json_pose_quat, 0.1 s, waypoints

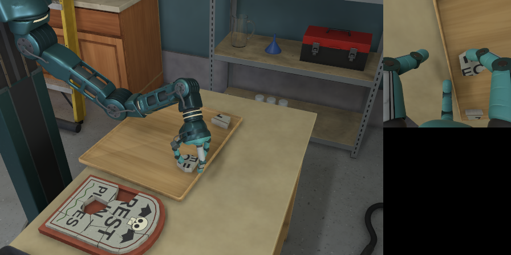R 654 6 92, 0 -1 -100, -72 69 -1, 71, tips 0 -43 153, 38 22 153, -37 22 152. Base. Camera 1062 -829 899, -36 72 -59, 90 44 -2
{"arm": {"position": [0.654, 0.006, 0.092], "rotation": [0.000, 0.391, -0.920, 0.004], "gripper": 0.071, "thumb": [0.000, -0.043, 0.153], "index": [0.038, 0.022, 0.153], "middle": [-0.037, 0.022, 0.152]}, "base": [0.000, 0.000, 0.000]}

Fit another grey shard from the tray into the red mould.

{"arm": {"position": [0.651, 0.127, 0.092], "rotation": [-0.001, 0.581, -0.814, 0.000], "thumb": [0.000, -0.044, 0.153]}, "base": [0.000, 0.000, -0.001]}
